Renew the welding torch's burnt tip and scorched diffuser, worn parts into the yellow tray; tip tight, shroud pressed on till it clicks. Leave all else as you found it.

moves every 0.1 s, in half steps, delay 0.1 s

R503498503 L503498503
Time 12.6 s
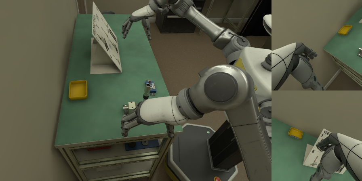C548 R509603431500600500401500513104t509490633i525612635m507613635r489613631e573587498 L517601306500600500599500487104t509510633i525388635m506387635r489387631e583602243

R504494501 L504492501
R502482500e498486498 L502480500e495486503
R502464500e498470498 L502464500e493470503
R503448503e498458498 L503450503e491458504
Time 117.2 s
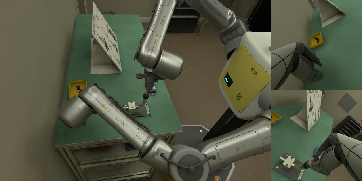C548 R522628373500600499467501594007t516534634i517567636m507547579r489543571e549539422 L454653343500600500546500411017t516468634i526435635m507434635r489453560e544617289

R503498503500390500500 Lt499483495
R503496503500390500500e512478570 Lt499483495
R503498503499392502500 Lt499483495
R503498503499392502500t500502501i500496500 Lt499483495
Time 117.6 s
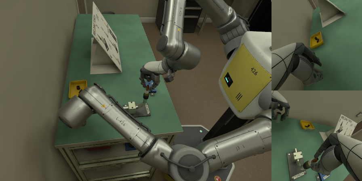C548 R522628373501600500410500543006t516534634i517567636m507547580r489543571e551534436 L454653343500600500546500411017t516468634i526435635m507434635r489453560e544617289

R499498502497392501500t501504501i501494500e501514611 Lt499483495
R498496504497414501500t501505500i501494500 Lt499483495
R500496504497456501500i501494500 Lt499483495
R502498501i500497499 Lt499483495
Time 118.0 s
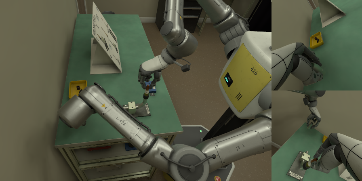C548 R522628373500600500401500487002t516537635i518562637m507547580r489543571e552536453 L454653344500600500546500411017t516468634i526435635m507434635r489453560e544617289

R503498499500498500500t501508497i501493497m500500499r500500499 Lt499483495
R504500500500526500500t501513496i501490496m500500496r500500497 Lt499483495
R506498500500574500500t502514496i502488496 Lt499483495
R507498499500610500500t501513496i502488496m500500496r500500497e494490387 Lt499483495
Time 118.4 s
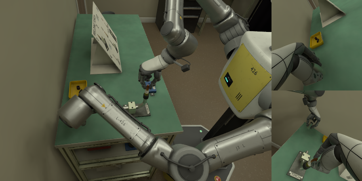C548 R522628373500600500400500509000t516538634i517561636m507547577r489543569e551535447 L454653344500600500546500411017t516468634i526435635m507434635r489453560e544617289

R505498498500622500500t501513496m500500497r500500497 Lt499483495
R503498497502624501500t501512496m500500497r500500497 Lt499483495
R503498499502624501500t501512496m500500497r500500497e486530409 Lt499483495
R501498498503626499500t501512496m500500497r500501497 Lt499483495
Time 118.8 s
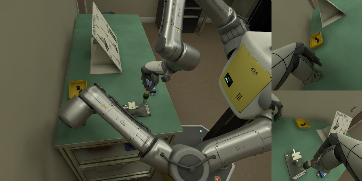C548 R523628373500600499444500583000t517538634i517561636m507547573r489543565e550537426 L454653343500600500546500411017t516468634i526435635m507434635r489453560e544617289

R501498498501624498500t501512496i502487495m500500497r500501497 Lt499483495
R500498500500624500500t501512496m500500497r500501497e475550468 Lt499483495
R498498499500624500500t501511496m500501497r500501498 Lt499483495
R497498501500624500500t501512497 Lt499483495
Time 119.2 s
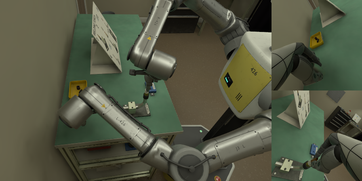C548 R523628373500600500529500596000t517539634i517562636m507548569r489545561e545546419 L454653343500600500546500411017t516468634i526435635m507434635r489453560e544617289

R497498501500624500500t500511497r500502499e474542526 Lt499483495
R498498504500624500500t500511497 Lt499483495
R502498505498624499500t500510496 Lt499483495
R504498506498600499500t500505499i501493498e489512563 Lt499483495
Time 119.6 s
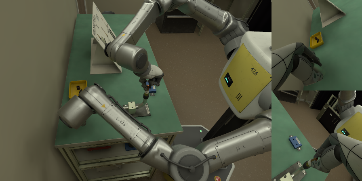C548 R523628372500600501593500537000t517539634i517562636m507548568r489547560e541552428 L454653343500600500546500411017t516468634i526435635m507434635r489453560e544617289

R504496506498554499500t500501500i500501500r500499500 Lt499483495
R503496503498518499500t500501500 Lt499483495
Rt500501499i500502500 Lt499483495
Rt500500499 Lt499483495
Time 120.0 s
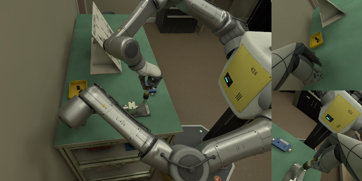C548 R523628372500600500599500514003t516537635i517563636m507548568r489546560e541552433 L454653343500600500546500411017t516468634i526435635m507434635r489453560e544617288

Ri500502500 Lt499483495m500508496
R503498503t499497500i499504500 Lt499483495
Rt499497500 Lt499483495
Lt500483495m499507497
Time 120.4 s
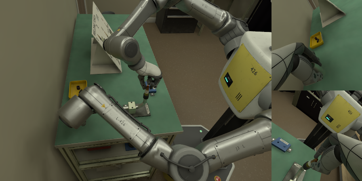C548 R523628373500600500599500514007t516534634i517567636m507548568r489546560e541552433 L454653343500600500546500411017t516468634i526435635m507435635r489453560e544617288

R502500501499478502500m500501504r500499505 Lt500483495
R500500500499436502500t500501500m500499505r500499506 Lt500483495
R500500500500404500500m499499508r500499506 Lt500483495
R501498498502392501500i500499500r500499506e513490434 Lt500483495
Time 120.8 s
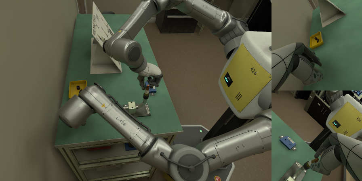C548 R522628373500600499591500542008t516534634i516568636m507548572r489545566e541552430 L454653343500600500546500411017t516468634i526435635m507435635r489453560e544617289

R503498499502390501500m500501504 Lt500483495
R506496500501390503500m500500502 Lt500483495
R506496502501390503500m500500502r500500501 Lt499483495
R503498503501392503500m500500502e523462492 Lt499483495
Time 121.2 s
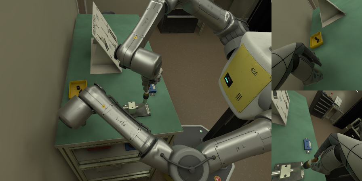C548 R522628373500600499525501597007t516534634i517567636m507547578r489544571e545546420 L454653343500600500546500411017t516468634i526435635m507435635r489453560e544617289

R503498503502392501500m500500502 Lt499483495
R504496502501390503500 Lt499483495
R504496502501390503500 Lt499483495
R503496503499392502500e512472555 Lt499483495
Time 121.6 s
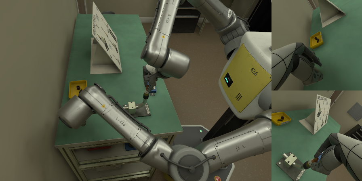C548 R523628373500600500449500586007t516534634i517567636m507547580r489544571e549538425 L454653343500600500546500411017t516468634i526435635m507435635r489453560e544617289

R503498503500392500500 Lt499483495
R503496503499390502500 Lt499483495
R501498503499390502500t501504500i501495500e506500600 Lt499483495
R499498502497390501500t501505500i501493500 Lt499483495
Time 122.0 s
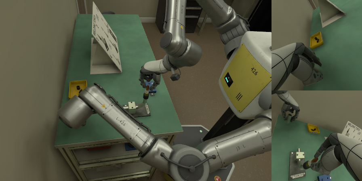C548 R522628373500600501403500525005t516535634i517566636m507547580r489544571e551535442 L454653343500600500546500411017t516468634i526435635m507435635r489453560e544617289

R499498502497414501500t501505500i501493500 Lt499483495
R500496504497456501500t500500499i501493500 Lt499483495
Rt501506498i501495498 Lt499483495
Rt501510497i501492496m500500497r500500498 Lt499483495
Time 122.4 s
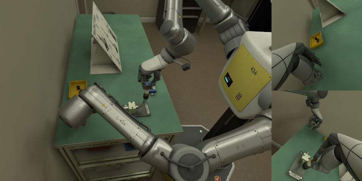C548 R522628373500600500401500486002t516536635i518561637m507547580r489544571e551537454 L454653344500600500546500411017t516468634i526435635m507435635r489453560e544617289

R505500498500528500500t502515496i502489495r500500497 Lt499483495
R507498499500574500500t501514496m500500496r500500497e496484418 Lt499483495
R507498499500610500500t501513496m500500497r500500497 Lt499483495m500507497
R504498495500624500500t501512497i501488496m500500497r500500497 Lt499483495
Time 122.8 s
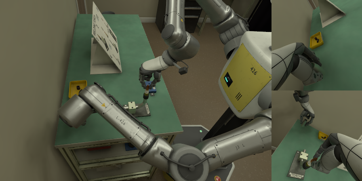C548 R522628373500600499402500519000t516538634i518561636m507547576r489544568e551536447 L454653344500600500546500411017t516468634i526435635m507435635r489453560e544617289

R503498497502624501500t501511497m500500497r500500497e489516393 Lt499483495
R502498496503624499500 Lt499483495
R502498496503624499500t501512496m500500497r500501497 Lt499483495
R499498497500624500500e479546448 Lt499483495
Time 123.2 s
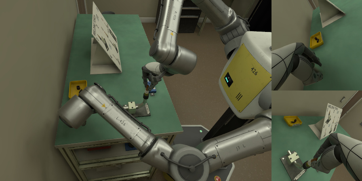C548 R523628373500600500463500593000t517538634i517562636m507548572r489544564e548540423 L454653343500600500546500411017t516468634i526435635m507435635r489453560e544617289

R498498499500624500500t501511496m500500497r500501497 Lt499483495
R498498499500624500500 Lt499483495
R497498501500624500500t501510497m500501497r500501499 Lt499483495
R497498503500624500500e475542524 Lt499483495
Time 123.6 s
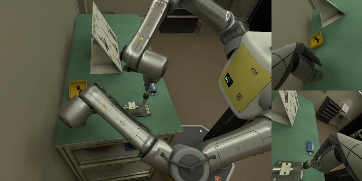C548 R523628372500600500549500587000t517539634i517562636m507548569r489545561e543549421 L454653343500600500546500411017t516468634i526435635m507435635r489453560e544617289

R498498504500626500500t500510497r500501499 Lt499483495
R500498504500626500500t500510497 Lt499483495
R502498505498600499500t500505499i501493498e489512563 Lt499483495
R501496507498554499500t500500499i500501500r500499501 Lt499482495
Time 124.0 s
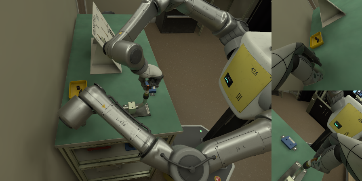C548 R523628372500600501598500522001t517538634i517562636m507549568r489546560e540553431 L454653343500600500546500411017t516468634i526435635m507435635r489453560e544617288

R502498505498518499500t500500499 Lt499482495
R503498503t500500499 Lt499482495
Rt500499500i500501500 Lt499483495
Lt499482495
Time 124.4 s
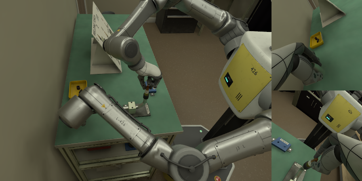C548 R523628373500600500599500514003t516537634i517564636m507549568r489545561e540552433 L454653343500600500546500411017t516468634i526435635m507435635r489453560e544617288

Rt499496500i499504499 Lt499482495
Ri499504500 Lt499482495
Rt500498500i500504500m500500502r500500502 Lt499482494
R502498501500476500500t500501500i500501500m500497505r500499506 Lt499482494
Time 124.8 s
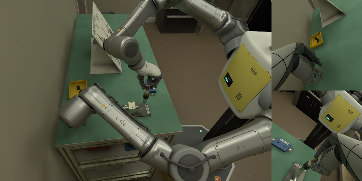C548 R523628373500600500599500514009t516533634i517568636m507549568r489545562e540552434 L454653343500600500546500411017t516468634i526435635m507435635r489453560e544617289

R500500500500436500500m500500506r500498507 Lt499482495
R501500498499404502500m500498506r500499506 Lt499483495i498510497
R503498499499392502500m500500507r500500504e512488436 Lt499483495
R504496500502390501500i500499500 Lt499482495
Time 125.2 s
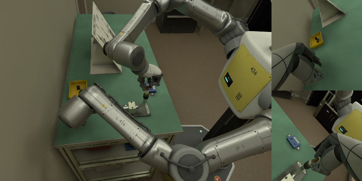C548 R522629373500600499574501567007t516534634i517568636m507546577r489544570e541551424 L454653343500600500546500411017t516468634i526435636m507435635r489453560e544617289

R506496502502390501500r500500502 Lt499482494
R504496502501390503500m499501502 Lt499482494
R504498502501390503500e523462492 Lt499482494
R504498502502390501500 Lt499483495
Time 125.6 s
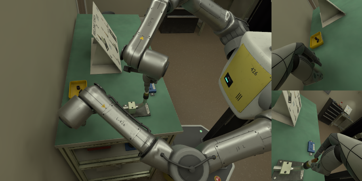C548 R522629373500600499505501600007t516534634i517567636m506547580r489544571e546544421 L454653343500600500546500411017t516467634i526435636m507434635r489453560e544617289

R504496502502390501500 Lt499483495
R503496503501392503500 Lt499483495
R503496503499392502500e513470556 Lt499483495
R503498503500392500500 Lt499483495
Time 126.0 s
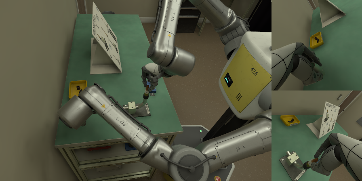C548 R522629373500600500433500574007t516534634i517567636m506547580r489544571e549537429 L454653343500600500546500411017t516468634i526435636m507434635r489453560e544617289

R503496503499390502500 Lt499483495
R501496503497390501500t500502501i500495500e506498600 Lt499483495
R501498503498390499500t500503501i500494500 Lt499483495m500506498
R501498503499414502500t501504500i501493499 Lt499483495
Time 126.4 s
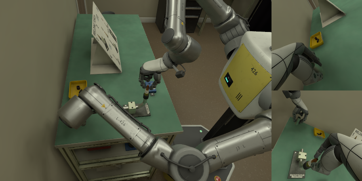C548 R522628373501600500401500515005t516535635i517565636m506547580r489544571e550535442 L454653343500600500546500411017t516468634i526435636m507434635r489453560e544617289

R501498503499456502500t501506500i501493500 Lt499483494
R502498501t501505499i501496499 Lt499483495m500507497
Rt501508497i501492496m500500498r500500498 Lt499483495
R504498500498528499500t501513495i502488494m501500496r500500497 Lt499483495
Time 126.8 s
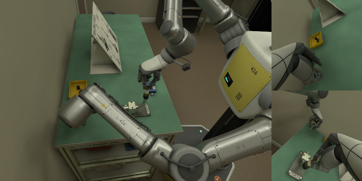C548 R522628373500600501401500486001t516537635i517561637m506547580r489544571e551537454 L454653343500600500546500411017t516468634i526435636m507434635r489453560e544617289

R506498500498574499500t501513495r500500497e496488422 Lt499483495
R508496497500610500500t501513496i502487495m500500497r500500497 Lt499483495
R506496496502622501500t501513496i502487496m500500497r500500497 Lt499483495
R504496495502624501500t501512497m500500497r500500497e489516393 Lt499483495
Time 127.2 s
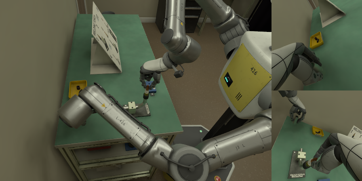C548 R523629373501600499414501550000t517539634i517561636m507548575r489544567e550536436 L454653343500600500546500411017t516468634i526435636m507434635r489453560e544617289

R502496496502624501500t501512497m500500497r500500497 Lt499483495
R500496496502626501500t501512496m500500497r500501497 Lt499483495
R499498497502626501500t501512496m500500497r500501497 Lt499483495
R498498499500624500500t501512496m500500497r500501497e477548467 Lt499483495
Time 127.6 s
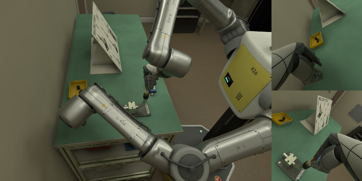C548 R523628373500600500486500599000t517538634i517561636m507548571r489545563e546543421 L454653343500600500546500411017t516468634i526435636m507434635r489453560e544617289

R496498498500622500500t501512496m500500497r500501498 Lt499483495
R496496500500624500500t501512496m500501497r500501499 Lt499483495
R497498503500624500500t501511497r500501499 Lt500483495
R498498506498624499500t501511497e478532547 Lt500483495
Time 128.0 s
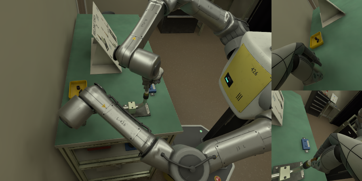C548 R523628372500600500567500574000t517539634i517562636m507549568r489546561e542551422 L454653343500600500546500411017t516468634i526435636m507434635r489453560e544617289

R500498506498624499500t501511497 Lt500483495
R501496507500600500500t500505499i501492498 Lt500483495
R503496508500554500500t500500499i500501500 Lt500483495
R502498505498520499500t500500499 Lt500483495
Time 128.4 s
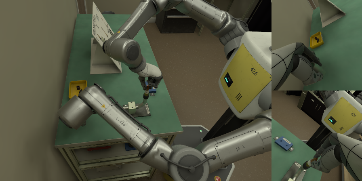C548 R523628372500600501598500518001t516538635i517562637m507549568r489546560e540553431 L454653343500600500546500411017t516468634i526435636m507434635r489453560e544617288

R502498505i500501500 Lt500483495
Rt500501500i500501500 Lt500483495
Rt500499500i500501500 Lt500483495
Rt499496500i499505500m500500501r500500501 Lt500483495
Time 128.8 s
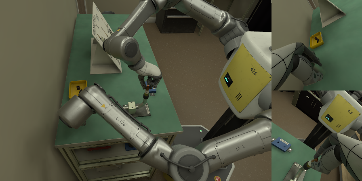C548 R523628373500600500599500514004t516536634i517564637m507549568r489546560e540553434 L454653343500600500546500411017t516468634i526435636m507434635r489453560e544617288

Rt499495500i499505499m500500502r500498505 Lt500483495
Rt500497500i500503499m500498507r500497507 Lt500483495
Rt500501500m500499505r500498507 Lt500483495
R502498501500476500500i500499500m500499507r500499506 Lt500483495
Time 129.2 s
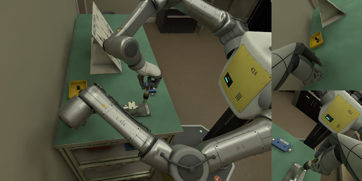C548 R523628373500600500599500514009t516533634i517568636m507547573r489543567e540553434 L454653343500600500546500411017t516468634i526435636m507434635r489453560e544617289

R500498500499434502500m500500506r500500504 Lt500483495
R501498498499404502500e507494431 Lt500483495
R503498497502392501500 Lt500483495
R505498498502390501500m499500501 Lt500483495
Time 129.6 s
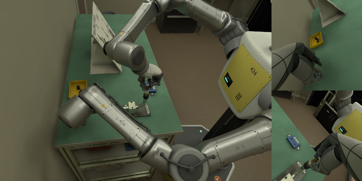C548 R522628373500600499581501559007t516534634i517567636m507547579r489543571e541553427 L454653343500600500546500411017t516468634i526435636m507434635r489453560e544617289

R504498502502390501500 Lt500483495
R503496503501392503500e520466478 Lt500483495
R503498503501392503500 Lt500483495
R504496502501390503500 Lt500483495
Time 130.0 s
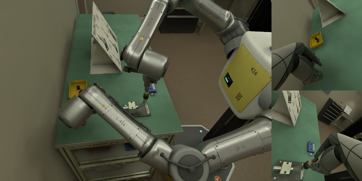C548 R522628373500600499506501600007t516534634i517567636m506547580r489543571e545544421 L454653343500600500546500411017t516468634i526435636m507434635r489453560e544617289

R504496502502390501500 Lt500483495
R503496503500390500500e518466540 Lt500483495
R503498503499390502500 Lt500483495
R503496503499390502500 Lt500483495
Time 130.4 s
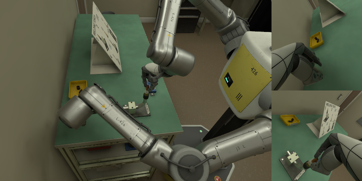C548 R523629373501600500433500574007t516534634i517567636m506547580r489543571e549537429 L454653343500600500546500411017t516468634i526435636m507434635r489453560e544617289

R503496503499392502500 Lt500483495
R501498503499392502500t500503500i500496500e505500597 Lt500483495
R499498502498390499500t501505500i501495500 Lt500483495
R499498502498414499500t501505500i501494500 Lt500483495
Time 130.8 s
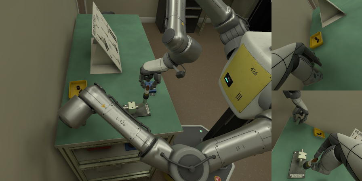C548 R522628373501600501400501505003t516536634i517564636m506547580r489543571e550537448 L454653343500600500546500411017t516468634i526435636m507434635r489453560e544617289

R500496504497456501500t500502500i500494500 Lt500483495
R502498501t500502499i500498499 Lt501483495
Rt501507498i501494498m500500499r500500499 Lt501483495
R504498500500526500500t501510497i501492497m501500496r500500497 Lt501483495
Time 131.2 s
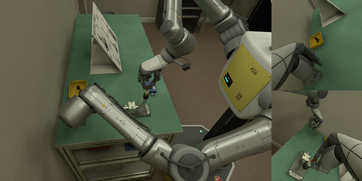C548 R522628373500600500401500486002t516537635i517562636m506547580r489543571e551538454 L454653343500600500546500411017t516468634i526435636m507434635r489453560e544617289

R506498500500574500500t501509498i501493498e495484420 Lt501483495
R507498499500610500500t501509497m500500497r500500497 Lt501483495
R506498496502624501500t501510497i502491497m500500497r500500497 Lt501483495m499507497
R503498497502624501500t501510497i502489496m500500497r500500497e489518393 Lt501483495
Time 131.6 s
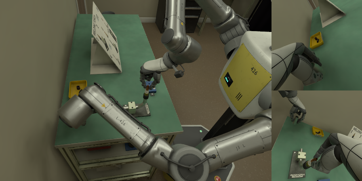C548 R523628373500600499414501551000t517538634i517562636m507547575r489543567e549536436 L454653343500600500546500411017t516468634i526435636m507434635r489453560e544617289

R501498498502624501500t501511496i502488495m500500497r500500497 Lt501483495
R501498498500624500500t501511497m500500497r500501497 Lt501483495
R501498498500624500500t501511497m500500497r500501497e479546448 Lt501483495
R501498498500624500500t501511497m500500497 Lt501483495
